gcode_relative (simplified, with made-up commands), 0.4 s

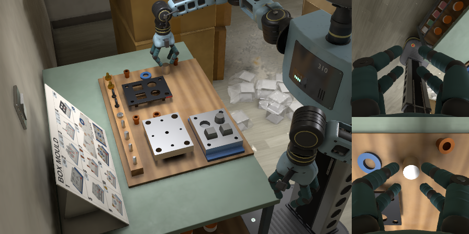R 332 -589 79, 0 0 -100, -99 17 0, 31, tips 19 -24 131, 19 23 131, -19 23 131, -19 -23 131. L 422 278 247, -1 0 -100, 39 -92 0, 22, tips 19 19 131, 19 -19 131, -19 -19 131, -19 18 131. Base. Camera 905 668 1037, -32 -66 -68, -88 47 -4

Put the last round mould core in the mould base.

T1 G91 G1 X-1.7 Y1.0 Z-22.2 A0.0 B0.0 C-0.5 S30.9
T2 G91 G1 X0.0 Y0.0 Z0.0 A0.0 B0.0 C0.0 S22.2
